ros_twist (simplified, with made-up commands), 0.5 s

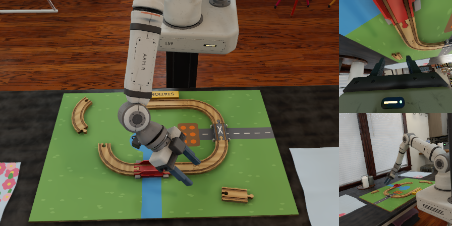R 720 65 75, 19 68 -71, -96 28 0, 59. Camera 1204 45 828, -68 -6 -74, -8 100 0

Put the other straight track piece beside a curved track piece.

twist: {linear: {x: 0.044, y: 0.184, z: -0.029}, angular: {x: 0.00, y: -0.01, z: 0.39}}
gripper: {position: 0.059}
